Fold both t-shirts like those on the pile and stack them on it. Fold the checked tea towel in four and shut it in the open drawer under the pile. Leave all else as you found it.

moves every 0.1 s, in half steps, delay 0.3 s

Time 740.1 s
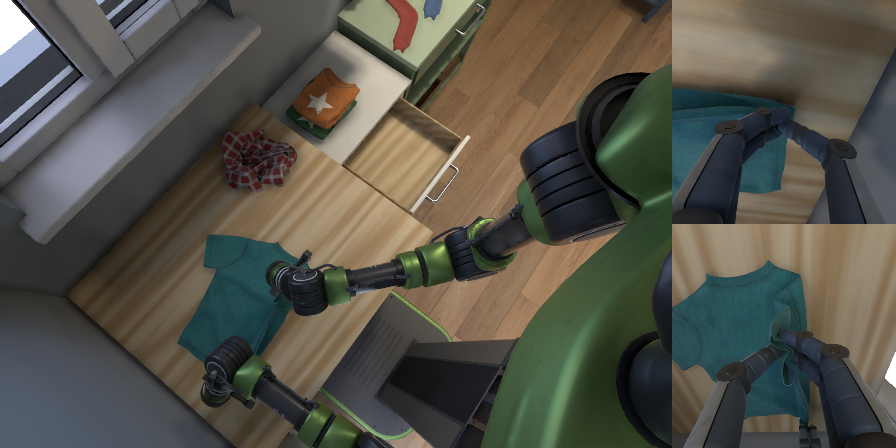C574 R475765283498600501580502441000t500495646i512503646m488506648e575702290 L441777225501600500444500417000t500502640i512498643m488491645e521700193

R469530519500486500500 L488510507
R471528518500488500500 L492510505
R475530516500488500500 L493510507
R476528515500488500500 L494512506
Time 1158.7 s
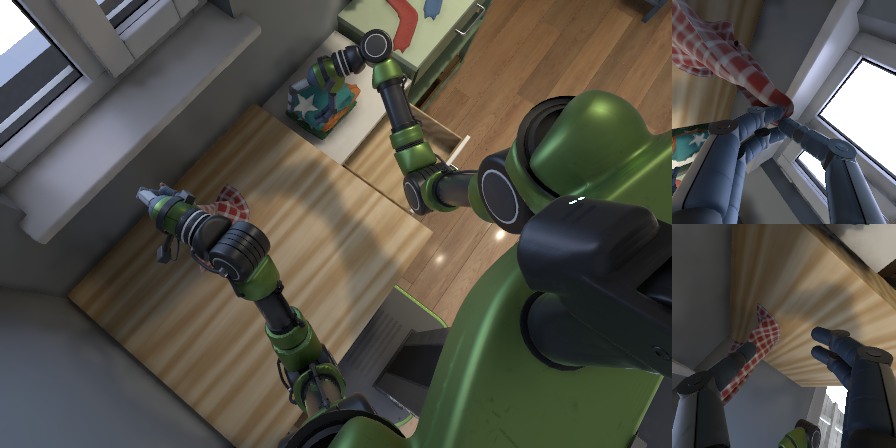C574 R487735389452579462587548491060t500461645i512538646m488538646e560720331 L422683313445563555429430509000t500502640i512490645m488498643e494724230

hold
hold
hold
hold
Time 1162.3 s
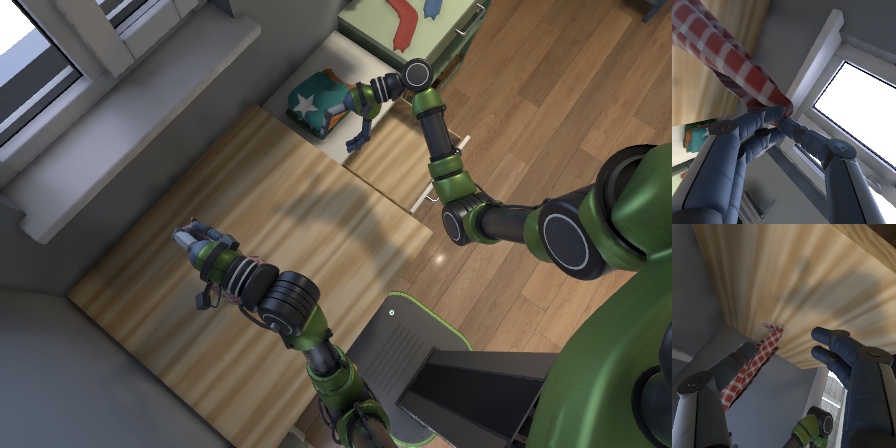C574 R508734371449574456586548481060t500461645i512538646m488538646e582721313 L441677294441557557433426506000t500502640i512490645m488498643e515725214

hold
hold
hold
hold
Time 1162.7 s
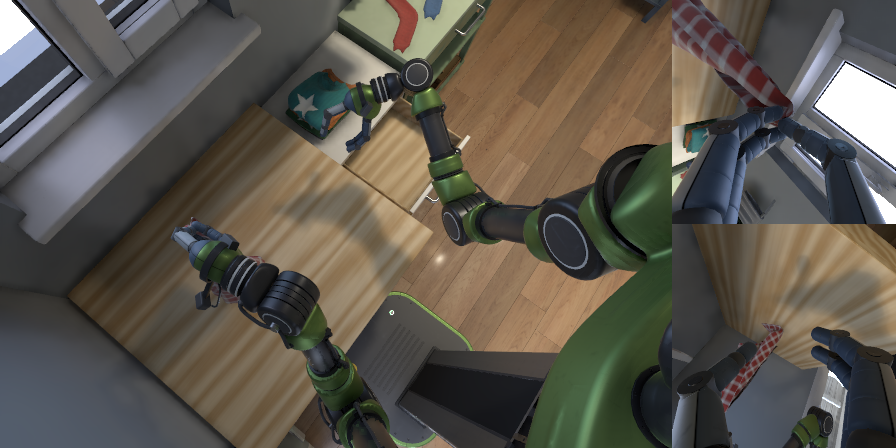C574 R508734371449574456586548481060t500461645i512538646m488538646e582721313 L441677294441557557433426506000t500502640i512490645m488498643e515725214

hold
hold
hold
hold
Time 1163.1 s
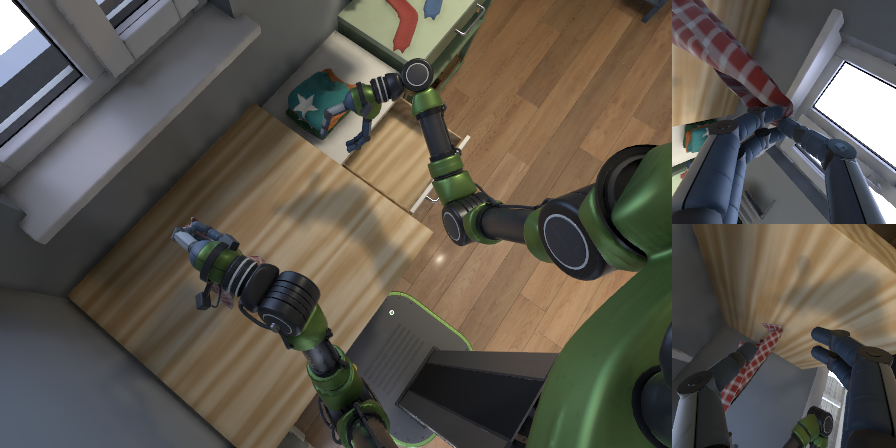C574 R508734371449574456586548481060t500461645i512538646m488538646e582721313 L441677294441557557433426506000t500502640i512490645m488498643e515725214

hold
hold
hold
hold
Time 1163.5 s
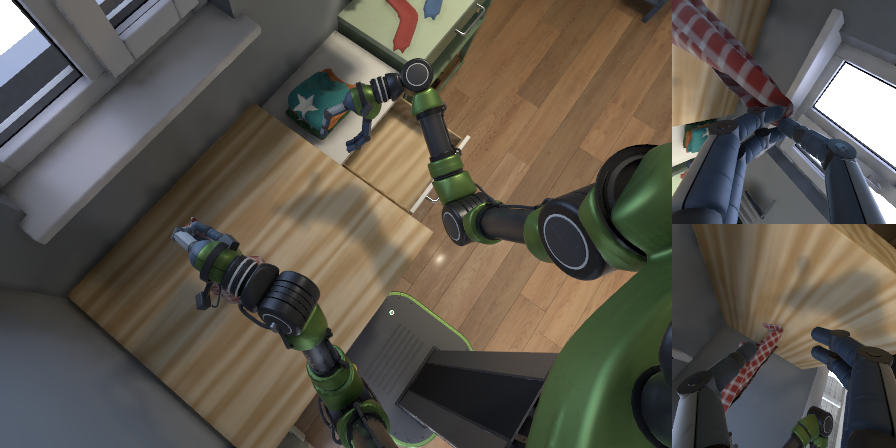C574 R508734371449574456586548481060t500461645i512538646m488538646e582721313 L441677294441557557433426506000t500502640i512490645m488498643e515725214

hold
hold
hold
hold
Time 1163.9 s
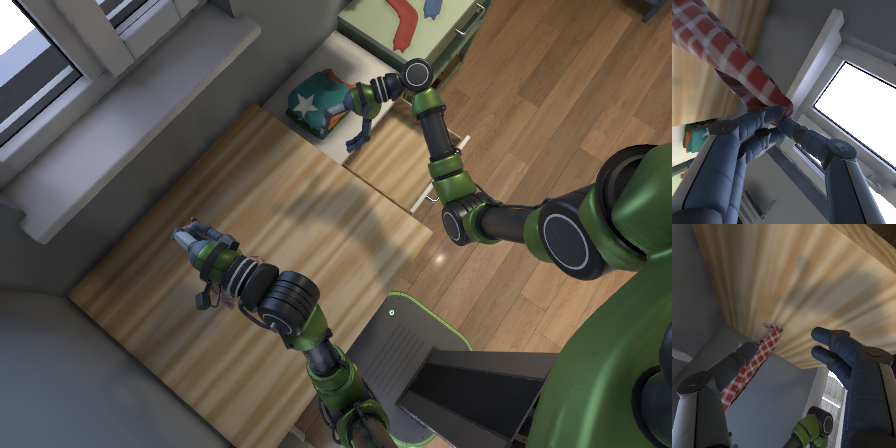C574 R508734371449574456586548481060t500461645i512538646m488538646e582721313 L441677294441557557433426506000t500502640i512490645m488498643e515725214

hold
hold
hold
hold
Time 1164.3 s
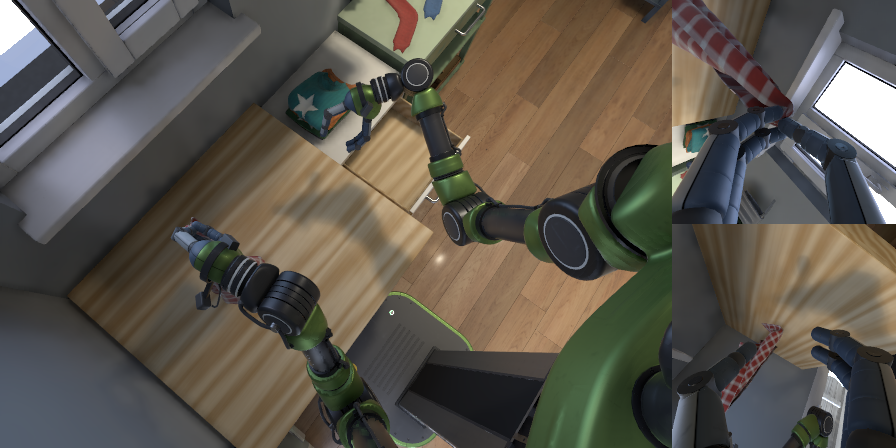C574 R508734371449574456586548481060t500461645i512538646m488538646e582721313 L441677294441557557433426506000t500502640i512490645m488498643e515725214

hold
hold
hold
hold
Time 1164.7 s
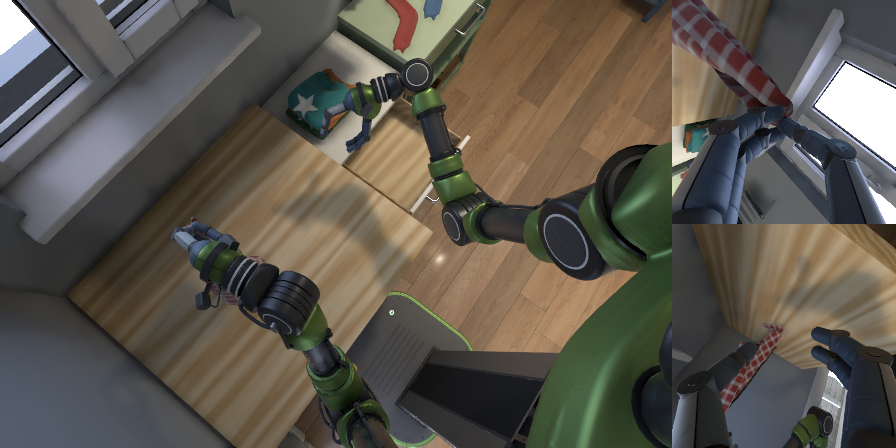C574 R508734371449574456586548481060t500461645i512538646m488538646e582721313 L441677294441557557433426506000t500502640i512490645m488498643e515725214

hold
hold
hold
hold
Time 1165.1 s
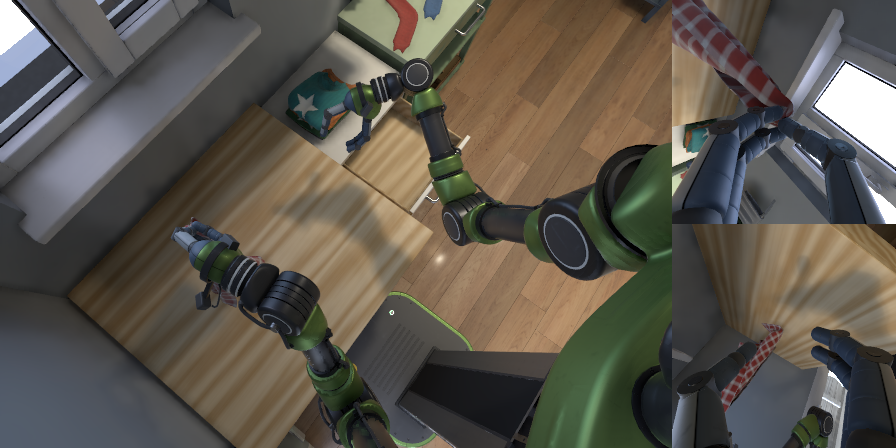C574 R508734371449574456586548481060t500461645i512538646m488538646e582721313 L441677294441557557433426506000t500502640i512490645m488498643e515725214

hold
R502498492503498505500t500503500i500498500m500498500 L501496497502498499500
R502498485508494509500 L499492498506498499500
R505498478510492512500t500512498i500491499m500491499 L499490498508498497500
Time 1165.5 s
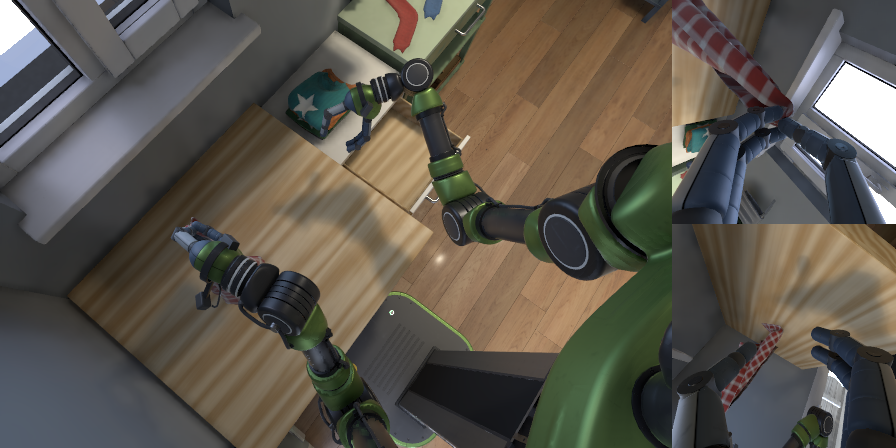C574 R508734371449574456586548481060t500461645i512538646m488538646e582721313 L441677294441557557433426506000t500502640i512490645m488498643e515725214

R506496475511490514500t500502500i500499500m500498500 L498490497508496497500
R505498473511490514500t500511498i500491499m500491499 L498488497508496497500
R504498472512490516500t500498501i500500501m500500501 L499488498508496497500
R504498472513488518500t500498501 L499488498510496496500
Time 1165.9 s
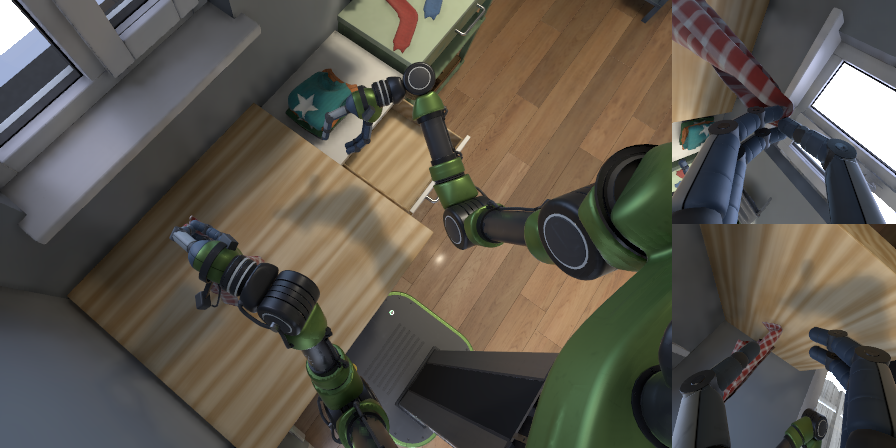C574 R508734369447573458584553486049t500467644i512534646m488534646e583722311 L441676294441556558432426503000t500502640i512490645m488498643e514724214

R505498471513488518500 L499488498510496496500
R505498471513488518500 L499486498510496496500
R504498469514488519500i500501500 L499484498510496496500
R506500468516488518500 L498484497510494496500
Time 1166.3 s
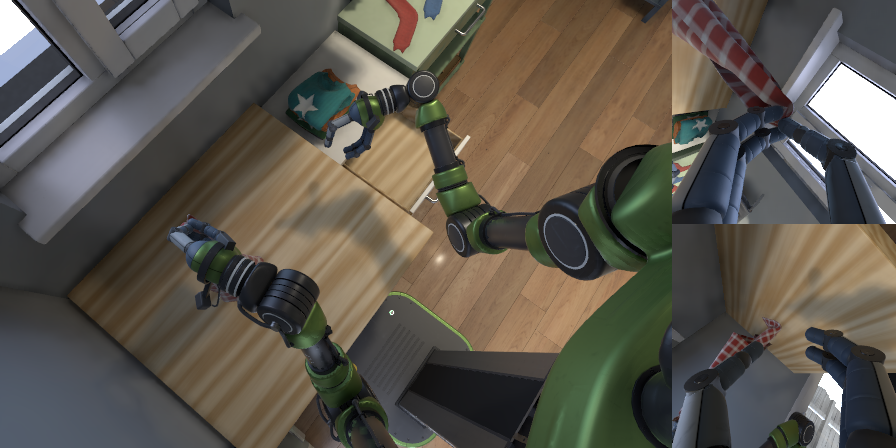C574 R508734365443572460580560494046t500469645i512531647m488531647e584723307 L440674294441555559431427498000t500502640i512490645m488498643e514724215

R505500466517486520500 L498486497511494495500
R503498467515486521500 L499486498511494495500
R502498466515486521500 L499486498511496495500
R502498466515486521500 L497484499511496495500
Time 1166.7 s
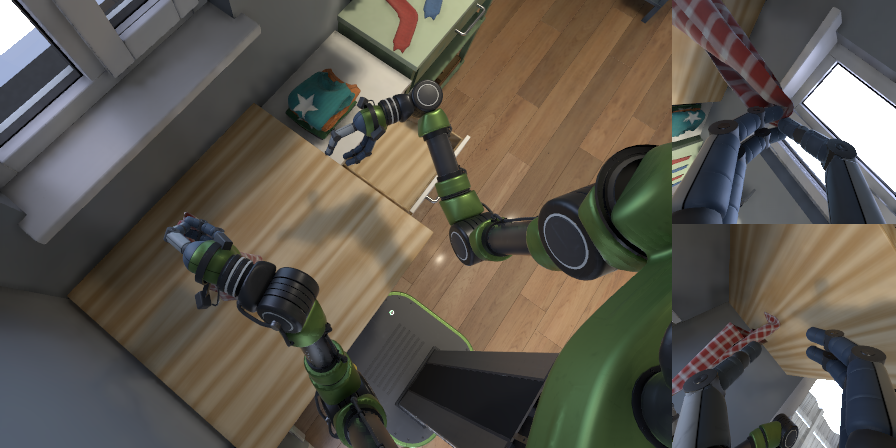C574 R509734359437568462571570507049t500466645i512533647m488532647e586724303 L440672294440552561429430491000t500502640i512491645m488498643e513724217

R501500464517486520500 L497484499511496495500
R499500465518484522500 L499484498511494495500
R499500465518484522500 L499484498511494495500
R499500465517484523500 L499484498511494495500
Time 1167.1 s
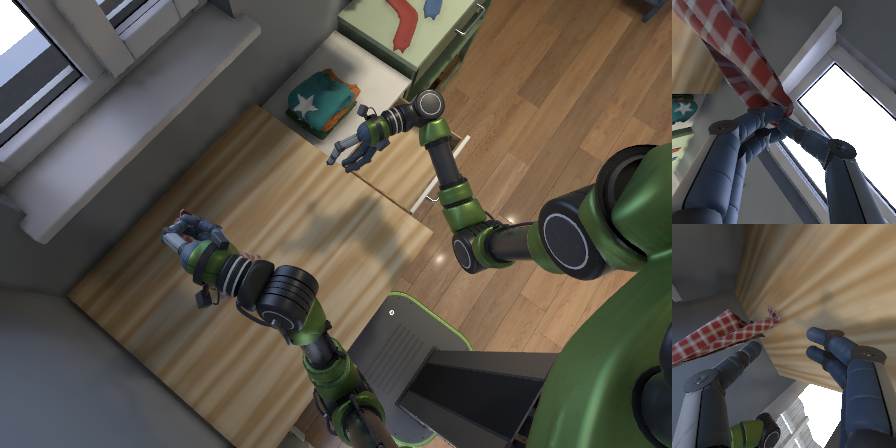C574 R509734354432564463561577520049t500466645i512533647m488532647e588725298 L439669295440550563428433485000t500502640i512491645m488498643e512723218

R498500463518484524500 L497482499511494495500
R498500463518484524500 L496482498513494494500
R497500464519484523500 L496482498513494494500
R495498465519486523500 L498484497513494494500
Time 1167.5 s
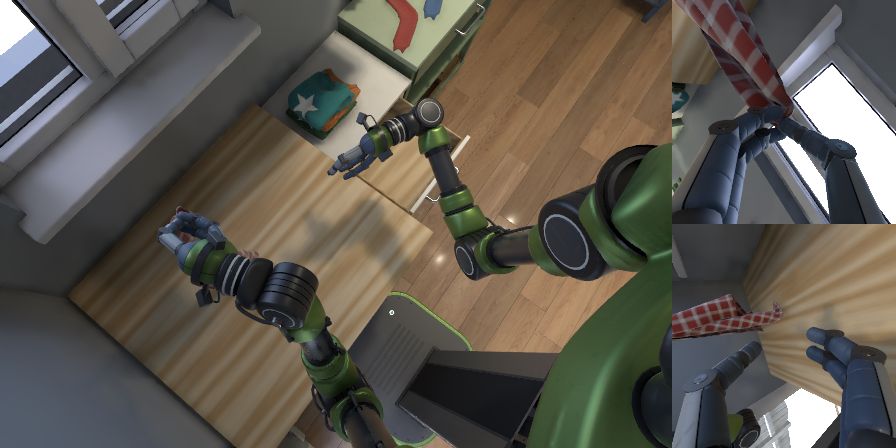C574 R509734348428559464548581534049t500466645i512533647m488532647e589726295 L439667295440548564426436478000t500502640i512491645m488498643e511722221

R492500465519486523500 L499484498513494494500
R492500465523488521500 L499482498512494497500
R490500466523492518500 L497482499512494497500
R494498475517496513500 L499488498508496497500
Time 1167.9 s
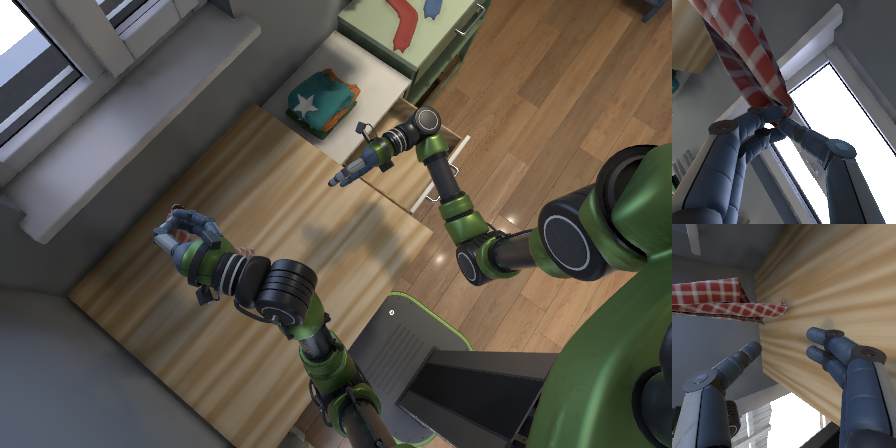C574 R508734342423552463533582548049t500466645i512533647m488532647e590726292 L438664295439545565425441470000t500502640i512491645m488498643e510722223

hold
hold
hold
hold
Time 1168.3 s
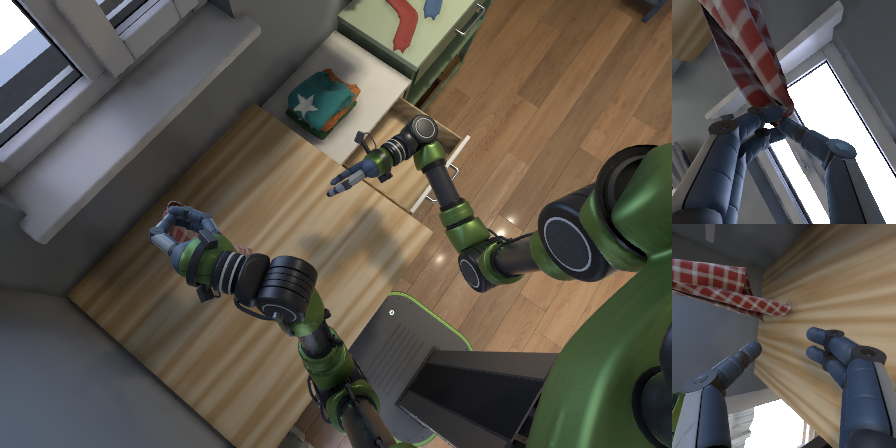C574 R506734337419548466522578559049t500466645i512533647m488532647e591727288 L438661295438542566425445464000t500502640i512491645m488498643e509721225

R497500488510500505500 L499492498506498499500
R494500475519498512500 L499488498510496496500
R492502465527496516500 L499484498511494495500
R491502463528496518500 L499482498513494494500
R488502462528496518500 L499482498513494494500
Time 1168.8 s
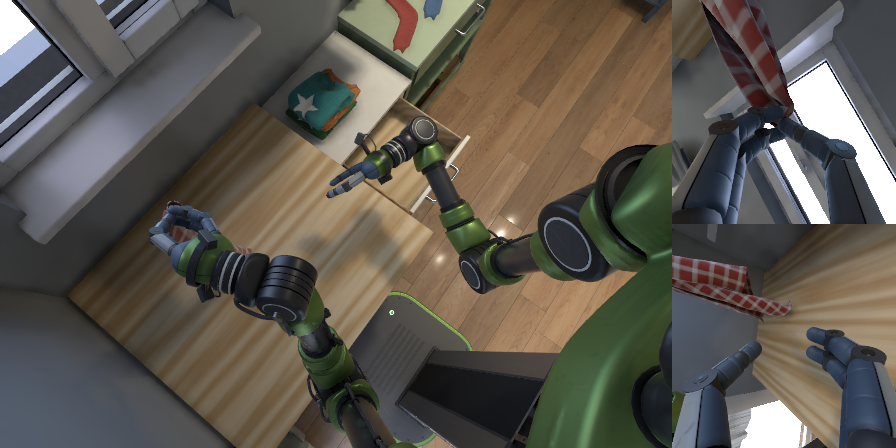C574 R506734336419548467520576561049t500466645i512533647m488532647e591727288 L437661295438541566425446463000t500502640i512491645m488498643e509721225

R489502464526496519500 L497482499513494494500
R489504464526496519500 L497484499511494495500
R489504464526496519500 L497484499511494495500
R489504464527498516500 L499484498511494495500
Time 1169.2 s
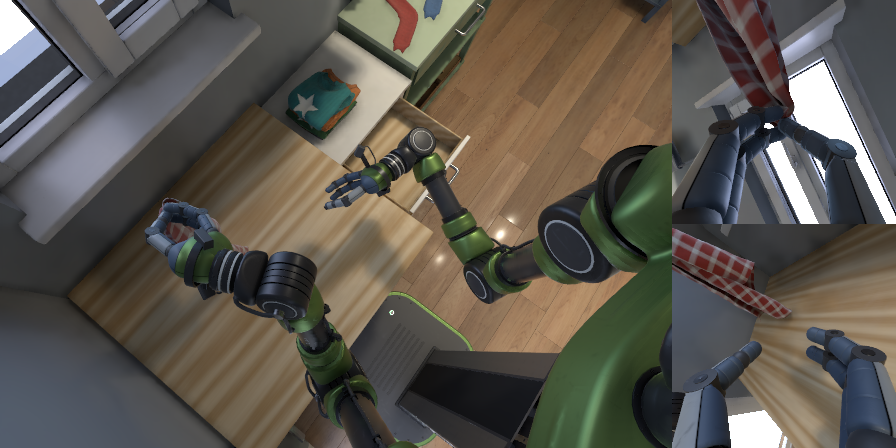C574 R504735330414544473511567574049t500466645i512533647m488532647e594727283 L437658295437539567424451456000t500502640i512491645m488498643e507720228

R488504465527498516500 L499484498513494494500
R488504465525496517500 L499482498513496494500
R488504465525496517500 L499482498512496497500
R489504467524496516500 L499484498511496495500
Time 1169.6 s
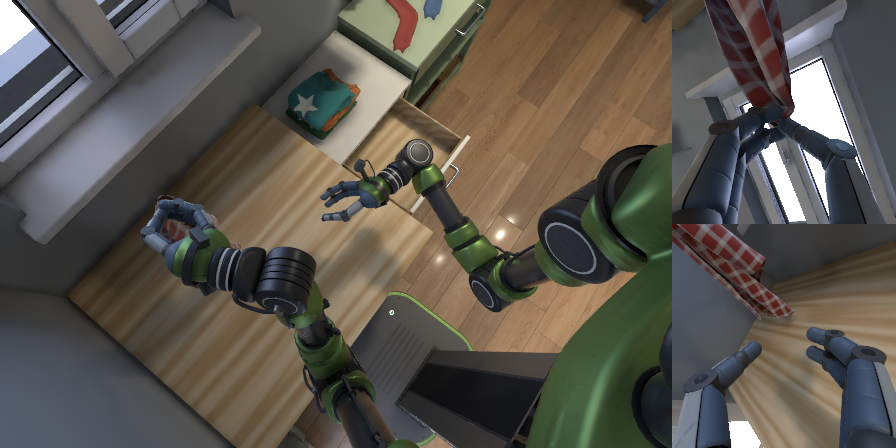C574 R501736324410539478504555584049t500466645i512533647m488532647e596727278 L436655296435536567425457450000t500502640i512491645m488498643e506718230

R489504467524498516500 L499486498511494495500
R487506468524498516500 L499484498511494495500
R487506468524496516500 L498484501511494495500
R488506470523496514500 L498486501510496496500
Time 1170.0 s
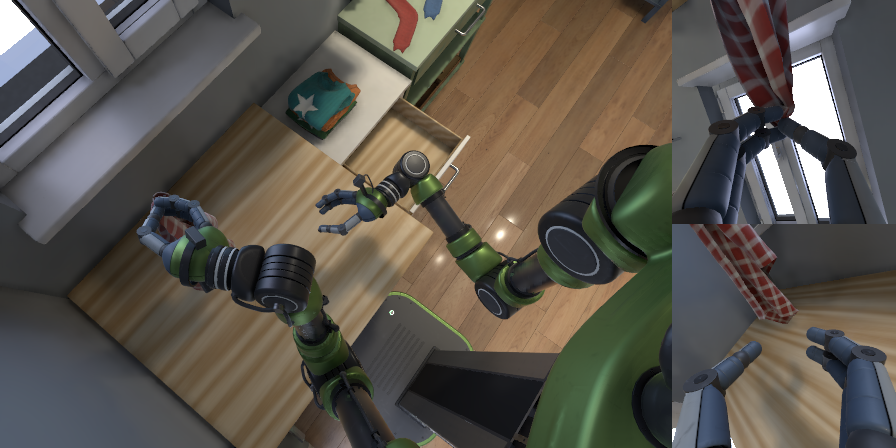C574 R499736319407533482497541591049t500466645i512533647m488532647e599726274 L436653296435533568425463445000t500502640i512491645m488498643e505717232

R486504471521496515500 L499486498510496496500
R487504472520498513500 L499486498510496496500
R487506472520498513500 L499486498510496496500
R489506474520498513500 L499486498510496496500
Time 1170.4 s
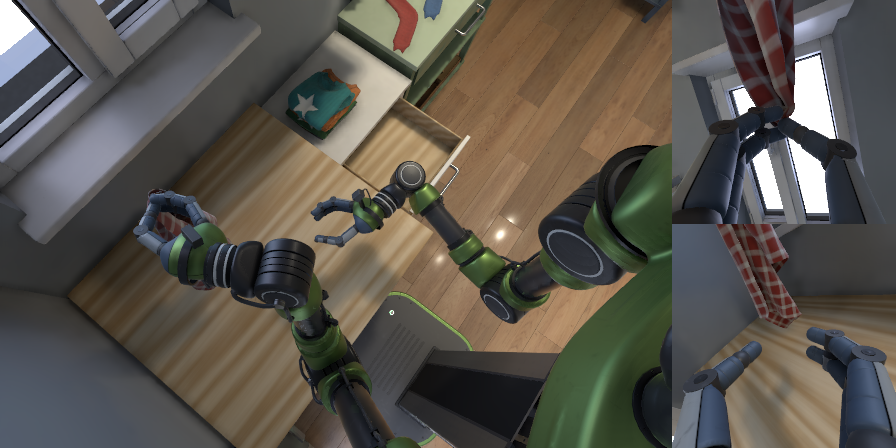C574 R496737314405527484492529595049t500466645i512533647m488532647e602726272 L435650296433531568426468441000t500502640i512491645m488498643e504716235

R489506474520496513500 L499488498510496496500
R489504474519498512500 L499488498510496496500
R488504477516498511500 L500490500508496497500
R489504479516498511500 L500488500508496497500
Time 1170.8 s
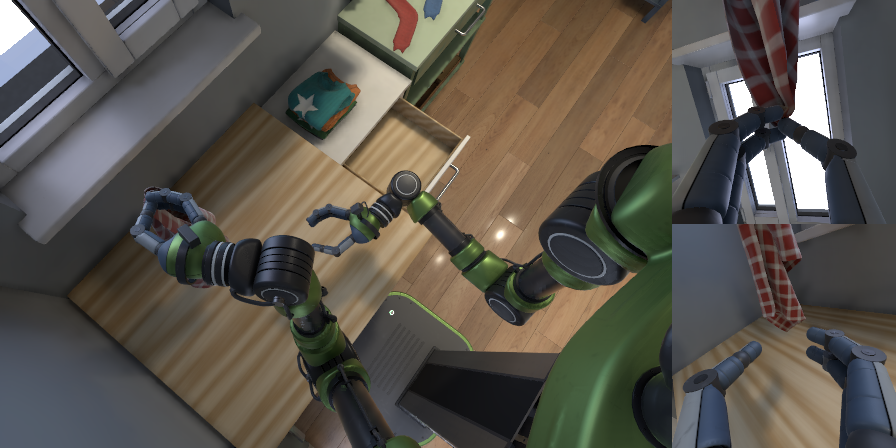C574 R494738309403521486489514598049t500466645i512533647m488532647e604725271 L435648296432528568426474437000t500502640i512491645m488498643e503715237

R490504480515498509500 L501490497506496499500
R493502485 L501492497
hold
L501498497502500499500
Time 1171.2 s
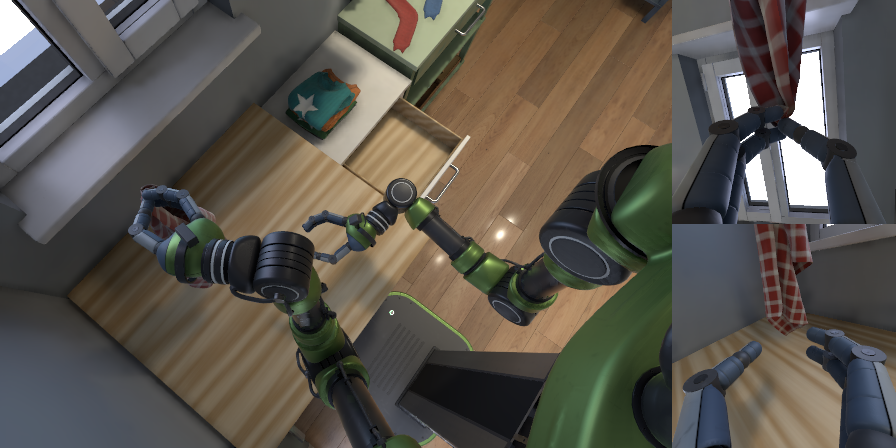C574 R491739306402515487487503599049t500466645i512533647m488532647e606725271 L434646297431526568428479434000t500502640i512491645m488498643e503714238

hold
hold
hold
hold
